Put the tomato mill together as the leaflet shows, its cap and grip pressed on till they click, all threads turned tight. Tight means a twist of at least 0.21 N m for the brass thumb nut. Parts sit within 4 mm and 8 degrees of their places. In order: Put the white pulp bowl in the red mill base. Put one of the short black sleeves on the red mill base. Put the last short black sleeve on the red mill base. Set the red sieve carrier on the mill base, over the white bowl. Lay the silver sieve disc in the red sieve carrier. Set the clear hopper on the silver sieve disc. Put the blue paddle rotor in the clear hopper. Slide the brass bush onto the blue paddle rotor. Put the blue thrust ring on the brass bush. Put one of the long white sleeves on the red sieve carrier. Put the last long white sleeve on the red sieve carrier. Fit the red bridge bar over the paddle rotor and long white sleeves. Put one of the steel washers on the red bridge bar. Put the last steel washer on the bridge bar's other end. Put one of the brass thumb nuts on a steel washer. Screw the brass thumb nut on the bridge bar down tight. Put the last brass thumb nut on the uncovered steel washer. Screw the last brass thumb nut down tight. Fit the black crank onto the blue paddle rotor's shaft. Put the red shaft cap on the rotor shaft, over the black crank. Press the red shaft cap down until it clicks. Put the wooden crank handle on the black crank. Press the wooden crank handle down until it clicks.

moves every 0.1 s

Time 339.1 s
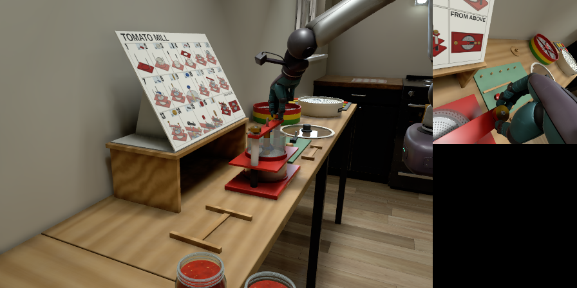C517 R547554509500600501490499600018t512529624i525561625m507562625r490543556l478542551e625453468

R501499500500540500500t510533486
R501499500500540500500
R501499500500540500500
R501499501500537499500t512533486m498483492
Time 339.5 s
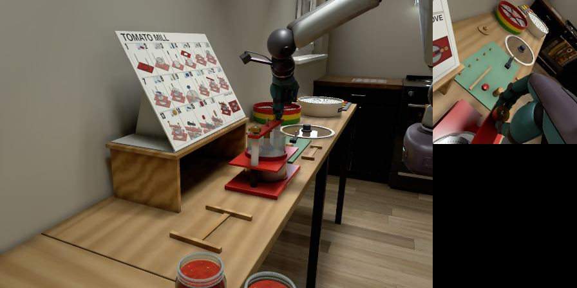C517 R546554509499600501536499593018t512529624i525560625m508563626r490543556l478542551e615459465

R502500500499529499500
R503499500499521499500i496487494m497481491
R504499499500516500500
R502499500500498500500
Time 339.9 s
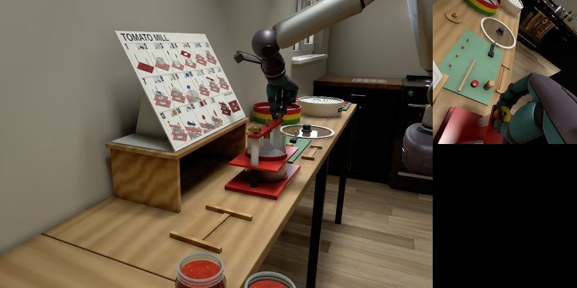C517 R546554509500600501562499579017t514529624i523559625m506564626r490543556l478542551e608463465

hold
hold
hold
hold
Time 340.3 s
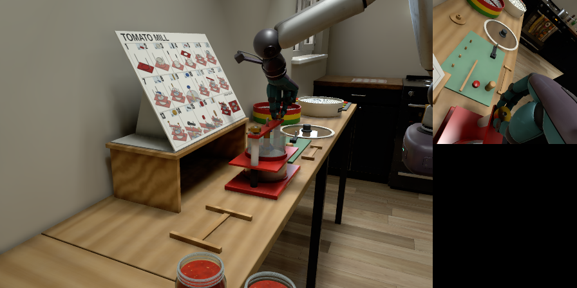C517 R546554509500600501557499582017t516529624i523560625m505563626r490543556l478542551e609462464

R504499499499505500500
R506498499499511500500
R506499499499516499500
R506499498499517499500
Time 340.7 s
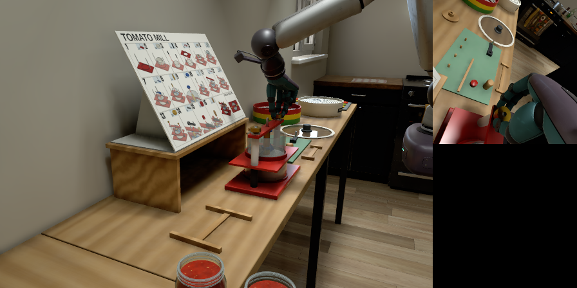C517 R546554509499600501564500577017t517529624i523560625m505563626r490543556l478542551e608463465

R505499498499513499500
Rt505532486i498487495m500482491
hold
hold
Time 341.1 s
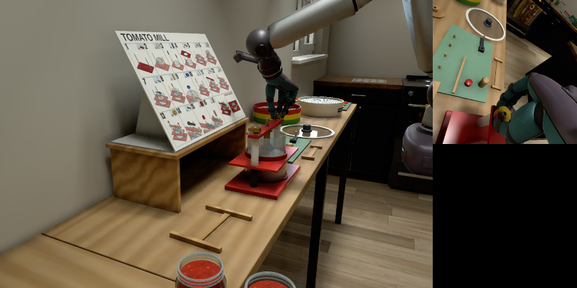C517 R546554509500600500572500569017t516529624i523560625m507563626r490543556l478542551e606464465

R505499498500505499500
R505499498500509499500
R505499498499513499500
R505499498499513500500
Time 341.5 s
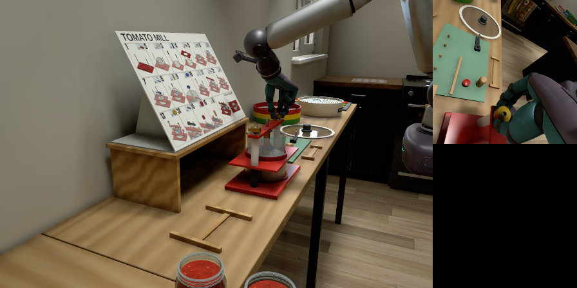C517 R546554509500600501577500564017t515529624i523560625m507564626r490543556l478542551e604465465

R505499498499510500500
hold
hold
hold
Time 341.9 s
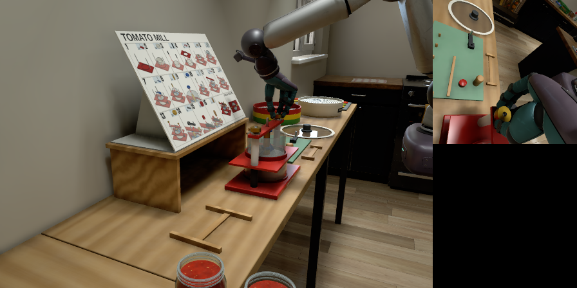C517 R546554509499600501582500557017t513529624i523559625m508564626r490543556l478542551e603466465

R502499500500500500500
Rt509532487i498488496m498480490
hold
hold
hold
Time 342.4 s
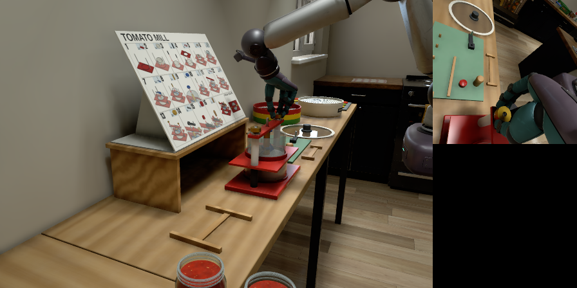C517 R546554509499600501582500558017t513529624i524559625m509564626r490543556l478542551e603467465

R501499501500500500500t510533486i498489495
hold
Rm496479489
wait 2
Rt506519494i498495498m498488495
R502499500t501502500i500499500m501499500
Rt500498500i500502500m501502500
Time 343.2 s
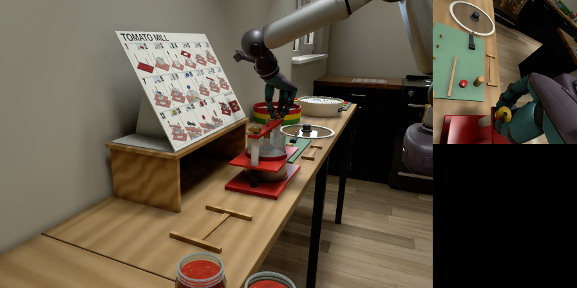C517 R546554509499600501581500558018t513528624i524559625m507565626r490543556l478542551e603467465

Rt501496500i501504500m501503500
Rt501492499i500511500m500508499r500499502l500499501
Rt502489500i501516500m499510499r500498504l501498503
Rt501494501i499511501m499507500r500497505l501498506
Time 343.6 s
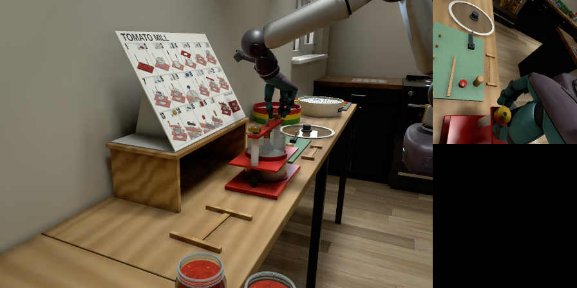C517 R546554509499600501582500558036t514520624i525569625m508573625r490542558l478541552e603467465

Rt501498501r500499506l500500504
Rm499500500l500500502
Rt501501500r500501503l500500502
Rr500500502
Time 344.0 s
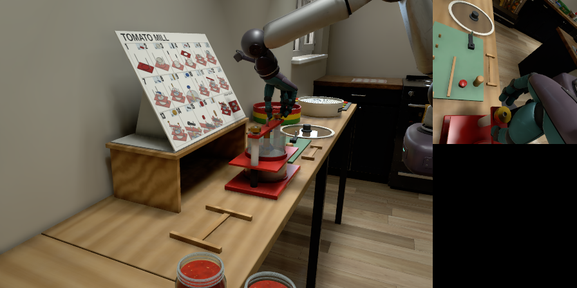C517 R546554509499600501582500558042t515518624i524575626m507575625r490541564l478540558e603467465

Rr500500502
Rl500500501
Rr500499501
R502498501l501500501
R504486504499500499500
R507473507498498499500
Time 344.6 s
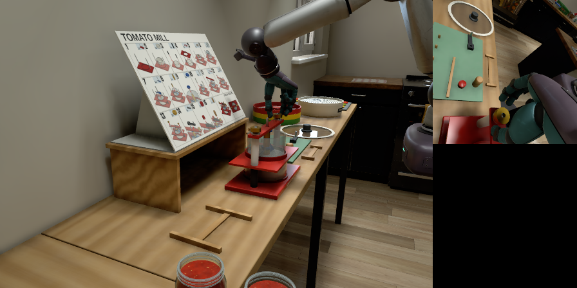C517 R547552510500600501582500558042t515518624i524575626m507575625r490540566l479540559e603466466

R509471513499491499500l500499501
R511480518499484500500
R511491523500479500500
R511498525500478500500
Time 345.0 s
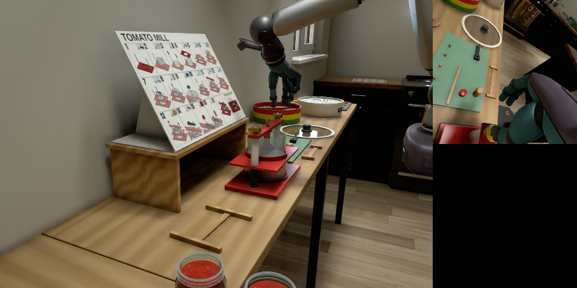C517 R550546516500600500570500572042t515518624i524575626m507575625r490540566l479539560e609461467

R511503526500477500500
R511507526500477500500
R512510526500477500500
R512512526501477501500
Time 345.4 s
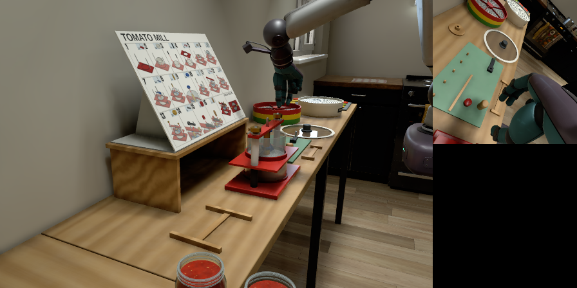C517 R553548525501600499548500588042t515518624i524575626m507575625r490540566l479539560e615457470

R512513526501477501500
R512513526500477501500
R512514525500477500500
R513515526500477500500
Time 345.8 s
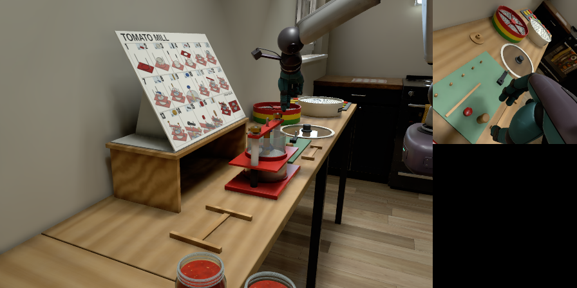C517 R557553534501600499522500598042t515518624i524575626m507575625r490540566l479539560e621455473

R513515525500476500500
R513515526500477500500
R512515525500477501500
R512515525500477501500
